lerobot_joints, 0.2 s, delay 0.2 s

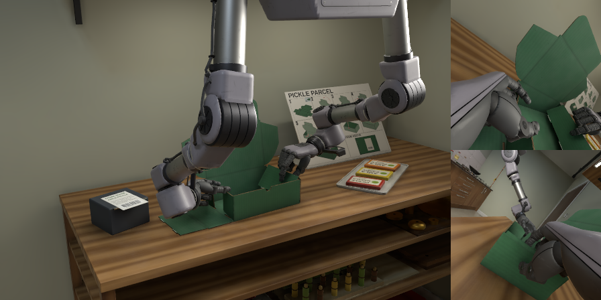R joints -11 9 86 79 -84 -105, 267 -118 55, 2 53 -85, 2 85 53, 4, tips 15 40 122, 23 75 125, 5 44 69, -11 41 62, -27 38 55. L joints -19 12 79 108 -54 -30, 284 110 73, -2 -97 -22, -100 0 9, 22, tips 18 -21 124, 23 -71 125, 5 -43 73, -11 -41 65, -27 -38 58. Torso joints 611. Base. Camera -748 745 525, 81 -52 -27, -54 -84 -3
{"right_j1.pos": -11.3, "right_j2.pos": 9.3, "right_j3.pos": 85.6, "right_j4.pos": 79.1, "right_j5.pos": -83.7, "right_j6.pos": -104.6, "right_grip.pos": 5, "right_thumb_x.pos": 14.9, "right_thumb_y.pos": 40.3, "right_thumb_z.pos": 122.1, "right_index_x.pos": 23.0, "right_index_y.pos": 75.3, "right_index_z.pos": 125.3, "right_middle_x.pos": 5.0, "right_middle_y.pos": 44.3, "right_middle_z.pos": 69.0, "right_ring_x.pos": -11.4, "right_ring_y.pos": 40.6, "right_ring_z.pos": 61.5, "right_little_x.pos": -27.2, "right_little_y.pos": 38.0, "right_little_z.pos": 55.1, "left_j1.pos": -19.0, "left_j2.pos": 11.7, "left_j3.pos": 79.2, "left_j4.pos": 107.5, "left_j5.pos": -53.5, "left_j6.pos": -30.3, "left_grip.pos": 23, "left_thumb_x.pos": 18.1, "left_thumb_y.pos": -20.7, "left_thumb_z.pos": 124.4, "left_index_x.pos": 22.7, "left_index_y.pos": -71.4, "left_index_z.pos": 125.1, "left_middle_x.pos": 5.0, "left_middle_y.pos": -43.3, "left_middle_z.pos": 73.3, "left_ring_x.pos": -11.4, "left_ring_y.pos": -40.6, "left_ring_z.pos": 65.0, "left_little_x.pos": -27.1, "left_little_y.pos": -37.6, "left_little_z.pos": 58.4, "t1.pos": 610.9, "forward.pos": 0.0, "left.pos": 0.0, "turn_left.pos": 0.0}

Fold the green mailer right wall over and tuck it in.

{"right_j1.pos": -12.7, "right_j2.pos": 6.0, "right_j3.pos": 89.9, "right_j4.pos": 69.0, "right_j5.pos": -83.0, "right_j6.pos": -100.7, "right_grip.pos": 0, "right_thumb_x.pos": 16.3, "right_thumb_y.pos": 45.2, "right_thumb_z.pos": 121.0, "right_index_x.pos": 22.0, "right_index_y.pos": 63.9, "right_index_z.pos": 123.3, "right_middle_x.pos": 5.0, "right_middle_y.pos": 44.0, "right_middle_z.pos": 68.9, "right_ring_x.pos": -11.4, "right_ring_y.pos": 40.6, "right_ring_z.pos": 62.2, "right_little_x.pos": -27.2, "right_little_y.pos": 38.0, "right_little_z.pos": 55.5, "left_j1.pos": -19.0, "left_j2.pos": 11.9, "left_j3.pos": 79.1, "left_j4.pos": 107.4, "left_j5.pos": -53.6, "left_j6.pos": -30.2, "left_grip.pos": 26, "left_thumb_x.pos": 15.3, "left_thumb_y.pos": -18.9, "left_thumb_z.pos": 124.5, "left_index_x.pos": 22.6, "left_index_y.pos": -73.9, "left_index_z.pos": 125.3, "left_middle_x.pos": 5.0, "left_middle_y.pos": -43.3, "left_middle_z.pos": 72.6, "left_ring_x.pos": -11.4, "left_ring_y.pos": -40.6, "left_ring_z.pos": 64.7, "left_little_x.pos": -27.1, "left_little_y.pos": -37.6, "left_little_z.pos": 57.6, "t1.pos": 609.9, "forward.pos": 0.0, "left.pos": 0.0, "turn_left.pos": 0.0}
